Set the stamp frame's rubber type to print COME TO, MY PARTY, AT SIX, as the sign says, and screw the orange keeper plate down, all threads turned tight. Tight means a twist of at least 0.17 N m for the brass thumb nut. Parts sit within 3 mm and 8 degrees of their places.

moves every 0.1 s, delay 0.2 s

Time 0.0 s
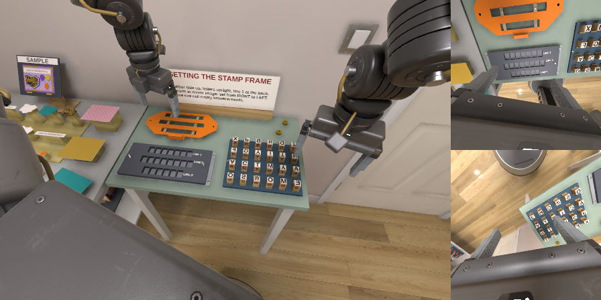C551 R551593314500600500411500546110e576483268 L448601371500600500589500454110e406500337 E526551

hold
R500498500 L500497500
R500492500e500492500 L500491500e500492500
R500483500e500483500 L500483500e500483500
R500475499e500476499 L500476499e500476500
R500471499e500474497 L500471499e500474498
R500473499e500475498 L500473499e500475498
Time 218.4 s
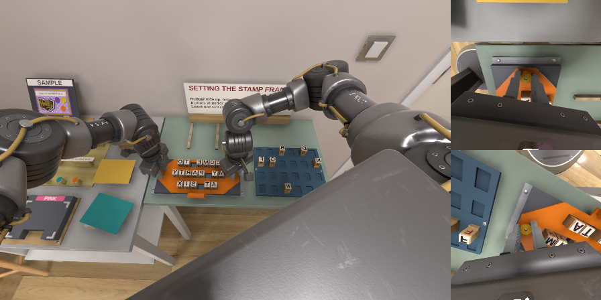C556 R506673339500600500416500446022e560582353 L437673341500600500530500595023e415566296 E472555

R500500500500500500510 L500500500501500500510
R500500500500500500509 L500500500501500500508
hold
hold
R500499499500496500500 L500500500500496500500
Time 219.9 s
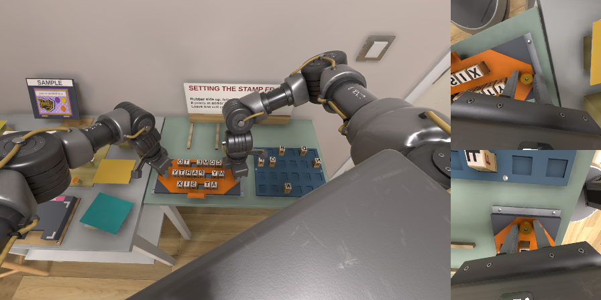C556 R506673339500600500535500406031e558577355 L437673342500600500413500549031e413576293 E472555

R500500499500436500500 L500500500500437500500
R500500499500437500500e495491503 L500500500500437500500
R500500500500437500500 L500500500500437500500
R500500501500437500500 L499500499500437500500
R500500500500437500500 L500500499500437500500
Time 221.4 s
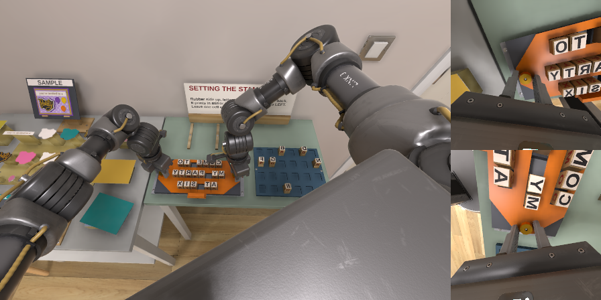C556 R506673338500600500455500589031e550566359 L437673342500600500592500461031e415592287 E472555

R500500500500441500469 L500500500500441500469
R500500500500461500500 L500500499500461500500
R500500500500484500500 L500500499500484500500
hold
hold
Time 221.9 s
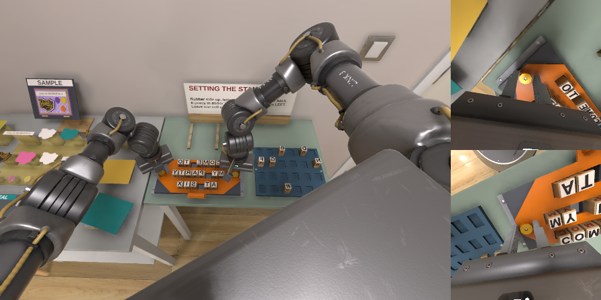C556 R506673339500600500401500511023e549564359 L437673341500600500583500555023e416595286 E472555

hold
R500500500500504500500 L500499500500504500500
R500500500500524500500 L500499500500524500500
R500500500500546500500 L501499500500546500500
R500500500500560500500 L501499500500560500500
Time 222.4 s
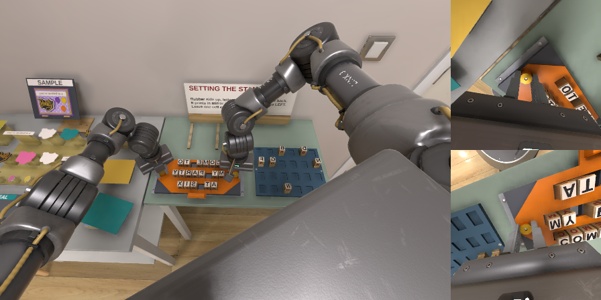C556 R506673339500600500401500515023e549564359 L437673341500600500585500552022e416595286 E472555

R500500500500563500500 L501499501500563500500
R500500500500563500500 L501499501500563500500
R500500500500563500500e505508498 L501499501500563500500
R500500500500563500500 L501499500500563500500
R500500500500563500500 L502499500500563500500
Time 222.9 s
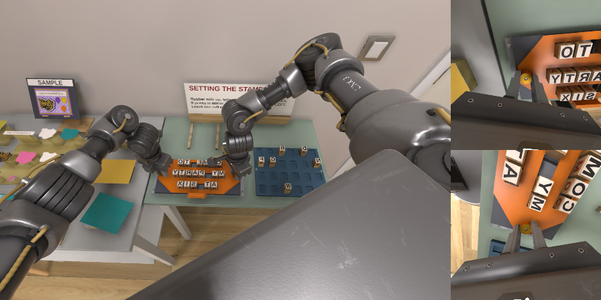C556 R506673339500600500461500592023e553569358 L437673342500600500589500455022e415592287 E472555

R500500500500563500500 L502499500500563500500
R500500500500564500500e505507498 L502499500500564500500e498488506
R500500500500564500500 L502499500500564500500
R500500500500564500500 L502499500500564500500
R500500500500563500500 L502499500500563500500
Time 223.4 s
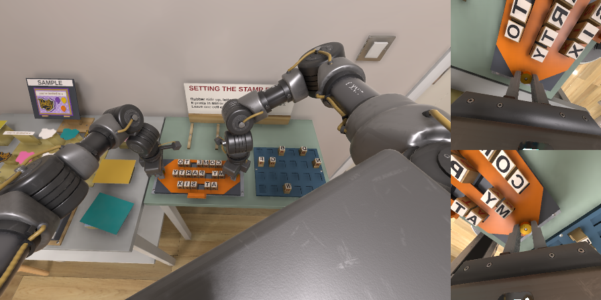C556 R506673339500600500563500578023e556573357 L437673342500600500502500400022e413588289 E472555

R500500500500563500500e504507498 L502499499500563500500
R500500500501563500500 L502499499500563500500
R500500500501563500500 L502499499500563500500
R500500500501563500500 L502499499500564500500
R500500500501563500500 L502499499500563500500
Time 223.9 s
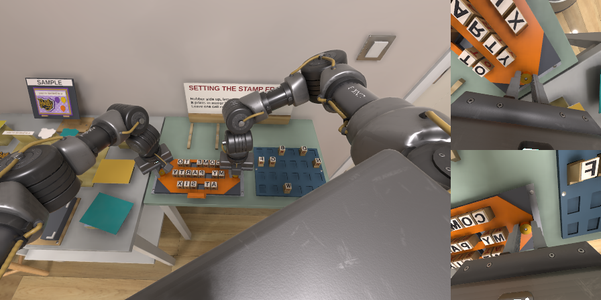C556 R506673338500600500598500481023e558577355 L437673342500600500413500451022e412582291 E472555

R500500500500564500500e500501499 L502499499500564501500
R500500500500563500500e497494502 L501499499500563500500
R500500500500563500500 L501499499500563500500
R500500500500564499500 L501499499500564500500
R500500500500564499500e499501500 L501499499500564500500
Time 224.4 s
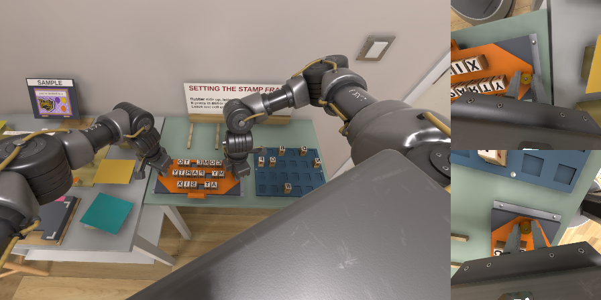C556 R506673339500600500519500402023e559579355 L437673342500600500422500563022e413575294 E472555

R501500500500563499500e496497501 L501499499500563500500
R501500500500563499500 L500499499500563500500
R501500500500559499500 L500499499500559500500
R500500500500539500500 L500499499500539500500
hold
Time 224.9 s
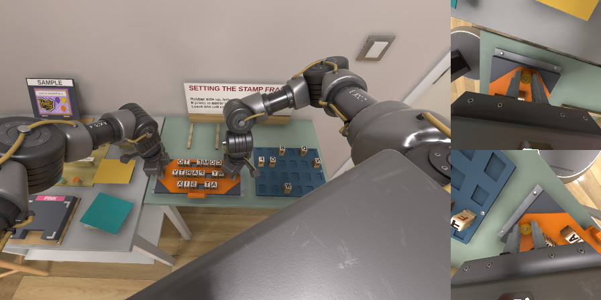C556 R506673339500600500423500437023e560581354 L437673342500600500519500598022e415568296 E472555

R500500500500503499500
hold
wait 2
R500500500500500499510 L500499500500500500510
R501500500500500499509 L500499500500500500509
hold
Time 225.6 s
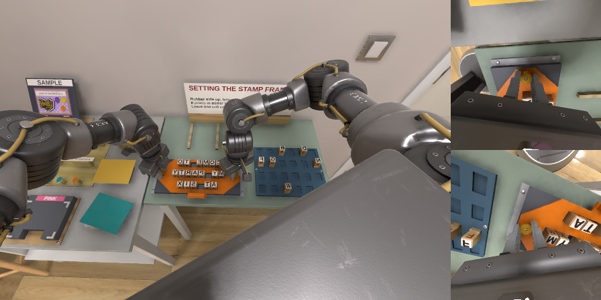C556 R506673339500600500414500449023e560582354 L437673341500600500533500594022e415567296 E472555

R500500499 L500500500
R499500499500487500500e498495502 L500500500501487500500
R500500499500465500500 L500500500501465500500
R500499500500448500500 L500500500500447500500
R500499500500442500500 L500500500500441500500
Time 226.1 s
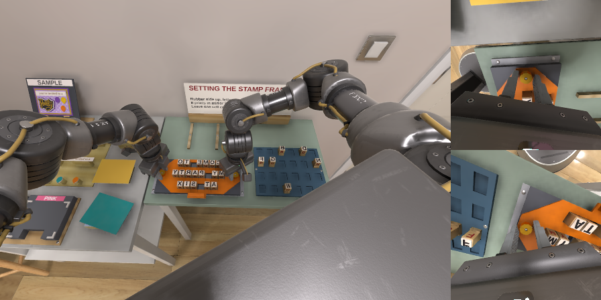C556 R506673338500600500421500439032e559580354 L437673342500600500522500597031e414568296 E472555

R500500500500440500500e495492503 L500500500500440500500
R500500500500440500500 L499500500500440500500
R500500500500440500500 L500500499500441500500
R500500499500440500500 L500500499500440500500
R500500500500440500500e494491503 L500500500500441500500
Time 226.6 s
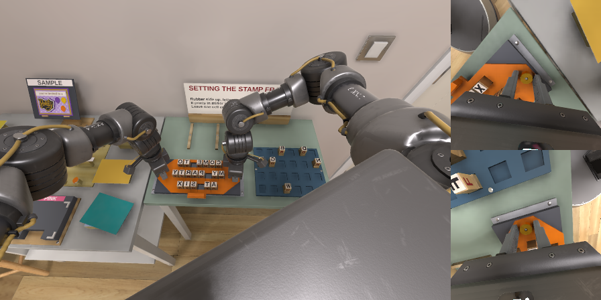C556 R506673339500600500498500400032e558577355 L437673342500600500437500578031e413574294 E472555

R500499500500439500500 L500500500500440500500
R500499500500440500500 L500500500500440500500
R500500499500440500500 L500500499500439500500
R500500500500440500500e493491502 L500500500500440500500
R500500500500440500500 L500500500500441500500
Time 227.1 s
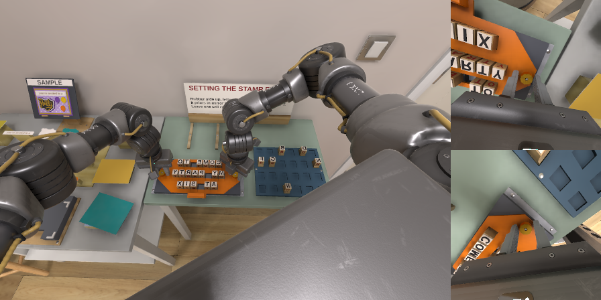C556 R506673338500600500590500456032e556573357 L437673342500600500403500475031e412581292 E472555

R500499500500440500500 L500500500500441500500
R500500500500441500500 L500500500500440500500
R500500500500440500500e492490502 L500500500500440500500
R500500500500440500500 L500500500500440500500
R500499500500440500500 L500500500500441500500
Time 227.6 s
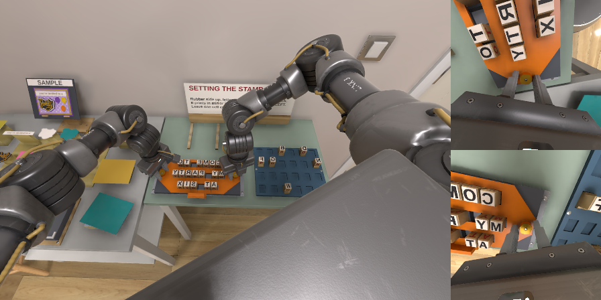C556 R506673339500600500589500545032e553570358 L437673342500600500461500408031e413585290 E472555

R500500499500440500500 L500500499500440500500
R500500500500452500469 L500500500500452500469
R500500500500475500500 L500500499500475500500
R500500500500492500500 L500500500500492500500
hold
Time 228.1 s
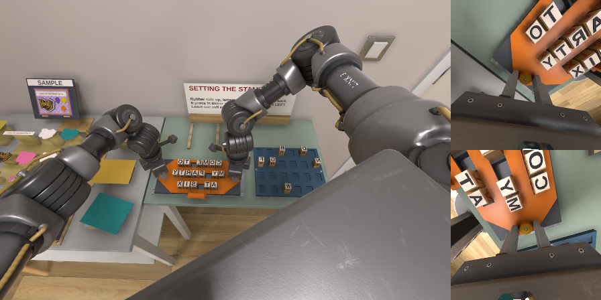C556 R506673339500600500507500600024e550566359 L437673342500600500559500419027e414590288 E472555

hold
hold
R500500500500512500500e499500500 L501499500500512500500
R500500500500532500500 L501500500500533500500
R500500500500549500500 L501500500500550500500
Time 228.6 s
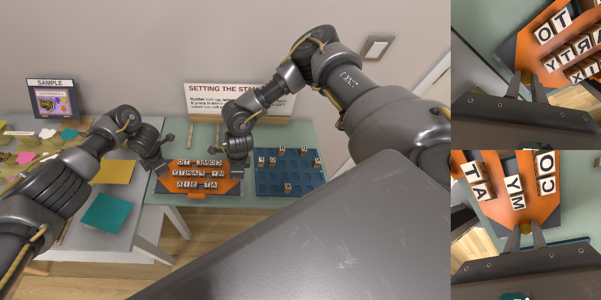C556 R506673339500600500509500600023e550565359 L437673342500600500558500419022e414590288 E472555

R500500500500556500500 L501500500500556500500
R500500500500557500500e505506499 L501500500500557500500
R500500500500557500500 L501500500500557500500
R500500500500557500500 L501500499500557500500
R500500500500557500500 L501500499500557500500
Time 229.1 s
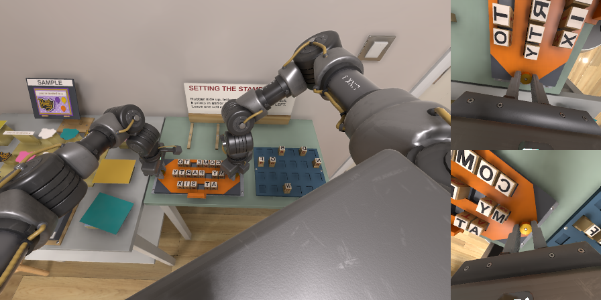C556 R506673339500600500578500562023e552568358 L437673342500600500480500402022e413587290 E472555

R500500500500557500500 L501500499500557501500
R500500500500557500500e504507498 L501500500500556501500
R500500500500556500500 L501500500500556500500
R500500500500556500500 L501500500500556500500
R500500500500557500500 L501500500500558500500
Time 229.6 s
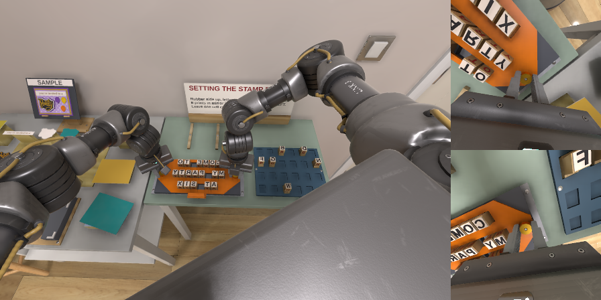C556 R506673339500600500595500469023e555573357 L437673342500600500408500462022e412582291 E472555

R500500500500557500500e504506498 L501500500500557500500
R500500500500558500500 L501500500500558501500
R501500500500558500500 L501500500500557500500
R501500500500546500500 L501500499500546500500
R501500500500525500500 L501500499500525500500
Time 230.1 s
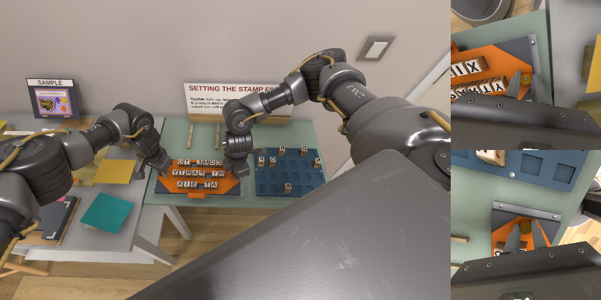C556 R506673339500600500528500404023e557576356 L437673342500600500417500555022e413577293 E472555

R500500500500510500500 L501500499500510500500
hold
hold
R500500500500502500513 L501500500500502500514
hold
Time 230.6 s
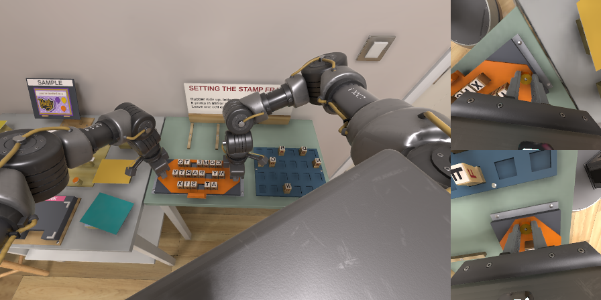C556 R506673339500600500499500400023e558578355 L437673342500600500437500578021e413574294 E472555

R501500500500502500500
L500499500
R500498499 L499497500
R499489499 L499489500
R500478500500500500534e499481506 L499478500500500500534
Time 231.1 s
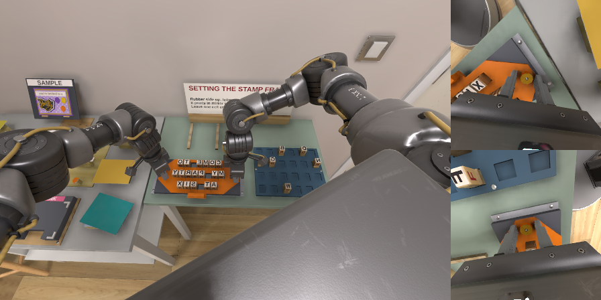C556 R506673339500600500497500400036e558578355 L437673341500600500438500579035e413574294 E472555

R505462500e500463510 L495463500e484471502
R511452499e505449511 L488452500
R525452499e519450506 L474452500
R535462498e532463500 L465462500
R532475499 L468475500
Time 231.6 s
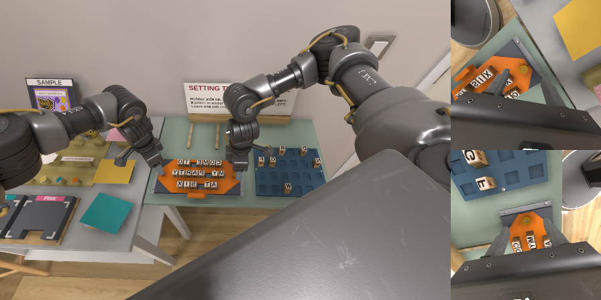C556 R509657338500600500497500400070e559565358 L434657342500600500438499579069e407564294 E472555

R521486499 L480486500
R512493500 L489493501
R506496501 L494497501
L496499500
R501499500 L498499499
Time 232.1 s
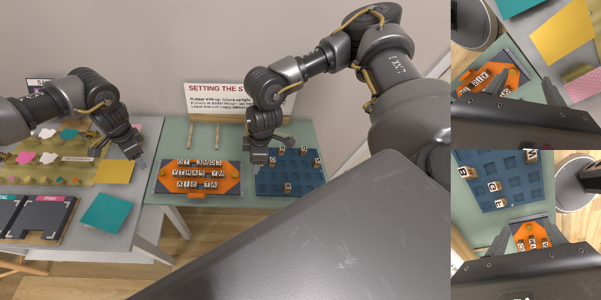C556 R521648338500600500497500400070e572554357 L422647342500600500438500579069e397555292 E472555

hold
hold
hold
hold
hold
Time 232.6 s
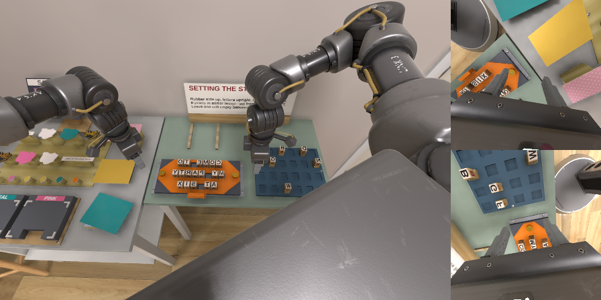C556 R521647338500600500497500400070e573554357 L422647342500600500438500579069e397555292 E472555

hold
hold
hold
hold
hold
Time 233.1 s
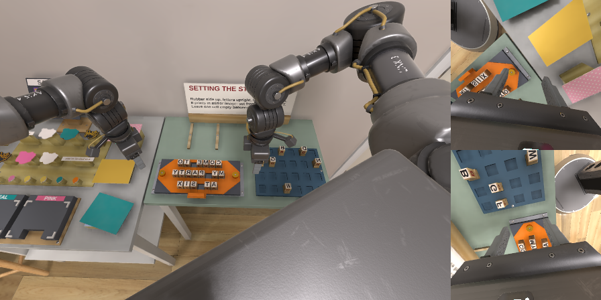C556 R521647338500600500497500400070e573554357 L422647342500600500438500579069e397555292 E472555

hold
hold
hold
hold
L500500500
done
